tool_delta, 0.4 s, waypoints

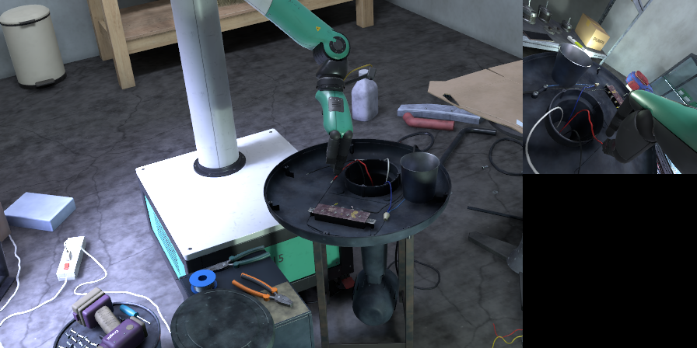R 86 814 1397, -15 99 -4, 0 -4 -100, 0, tips 21 44 153, 24 73 155, 9 55 93. Camera 1303, -5 51 86, 99 11 0

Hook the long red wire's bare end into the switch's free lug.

R500499504501500500500t500500500i500500500m500500500
